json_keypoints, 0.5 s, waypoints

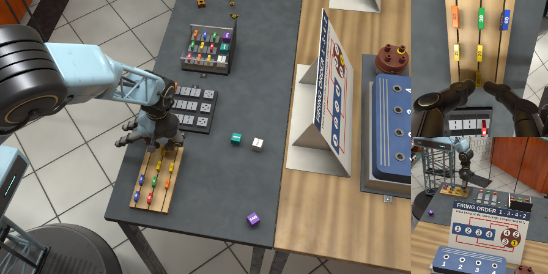R 457 430 70, -7 0 -100, -100 -3 7, 12, tips 0 -19 176, 30 124 157, 0 17 178, -30 121 160. Camera 795 -154 1177, -17 49 -85, 97 24 -5
{"arm": {"points": [465.6, 429.8, 190.1, 472.8, 430.0, 69.2, 440.5, 429.0, 71.6], "thumb": [0.0, -18.9, 175.8], "index": [30.3, 124.4, 157.0], "middle": [0.0, 16.7, 177.6], "ring": [-30.3, 121.4, 160.0]}}

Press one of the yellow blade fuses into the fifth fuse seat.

{"arm": {"points": [465.8, 430.5, 178.2, 473.1, 430.6, 57.3, 440.5, 429.1, 59.8], "thumb": [0.0, -18.9, 175.5], "index": [30.3, 123.9, 157.4], "middle": [0.0, 16.9, 177.5], "ring": [-30.3, 124.5, 156.8]}}
